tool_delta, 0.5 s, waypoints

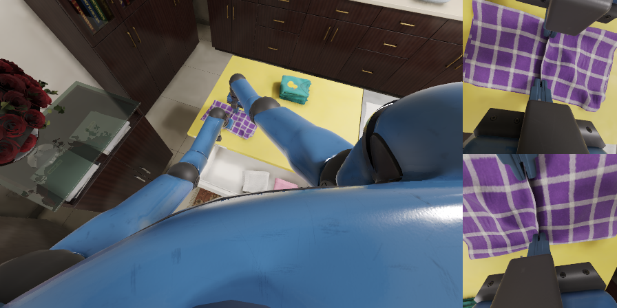R 25 799 646, 0 100 8, -91 -4 41, 2. L -25 796 539, 16 90 40, 91 2 -41, 2. Base. Camera 1637, 0 91 42, 100 0 0

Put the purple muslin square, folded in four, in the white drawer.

R497497496466510502502 L498501502500500500501 B500500500
